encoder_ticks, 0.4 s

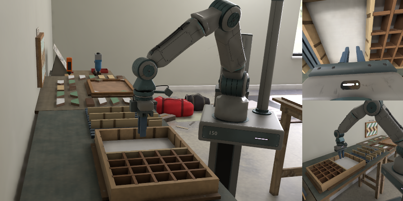R joints 12 36 -33 99 24 53 8, 482 -309 93, -1 0 -100, 89 46 -1, 22. Torso joints 487. Base. Camera 1538 -54 502, -94 -20 -26, -22 97 5
2183,2458,1668,3171,2317,2647,2135,22,487,0,0,2048

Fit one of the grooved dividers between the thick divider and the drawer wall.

2291,2413,1654,3253,2307,2609,1997,22,487,0,0,2048
